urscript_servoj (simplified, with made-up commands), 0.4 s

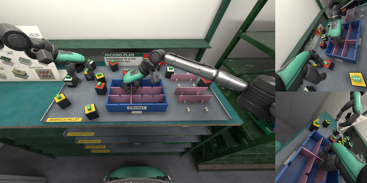R joints 76 31 -77 92 94 -60 -36, 476 25 61, 1 2 -100, 3 100 2, 2, tips 15 39 125, 23 55 126, 6 56 125, -10 42 58, -22 41 52. L joints 99 76 -89 117 92 -57 1, 473 228 161, 0 0 -100, -76 64 0, 25, tips 15 -27 124, 23 -67 125, 6 -67 125, -10 -41 66, -21 -39 59. Torso joints 270. Base. Head -1 43. Camera 124 -1 461, 66 -1 -75, -1 -100 0
right: servoj([1.3266, 0.5458, -1.3502, 1.6020, 1.6409, -1.0432, -0.6214])
right: rq_move(251)
right: set_thumb([0.015, 0.039, 0.125])
right: set_index([0.023, 0.055, 0.126])
right: set_middle([0.006, 0.056, 0.125])
right: set_ring([-0.010, 0.042, 0.058])
right: set_little([-0.022, 0.041, 0.052])
left: servoj([1.7207, 1.3290, -1.5479, 2.0406, 1.6053, -0.9891, 0.0151])
left: rq_move(189)
left: set_thumb([0.015, -0.027, 0.124])
left: set_index([0.023, -0.067, 0.125])
left: set_middle([0.006, -0.067, 0.125])
left: set_ring([-0.010, -0.041, 0.066])
left: set_little([-0.021, -0.039, 0.059])
set_torso([0.270])
set_base([0.000, 0.000, 0.0000])
set_head([-0.0127, 0.7489])

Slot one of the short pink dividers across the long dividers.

right: servoj([1.3704, 0.5508, -1.3169, 1.6252, 1.6614, -1.0938, -0.5813])
right: rq_move(205)
right: set_thumb([0.014, 0.029, 0.125])
right: set_index([0.023, 0.065, 0.125])
right: set_middle([0.006, 0.065, 0.125])
right: set_ring([-0.010, 0.041, 0.061])
right: set_little([-0.022, 0.040, 0.055])
left: set_index([0.024, -0.067, 0.126])
left: set_middle([0.006, -0.066, 0.126])
left: set_ring([-0.010, -0.041, 0.065])
left: set_little([-0.021, -0.038, 0.059])
set_base([0.000, 0.000, -0.0001])
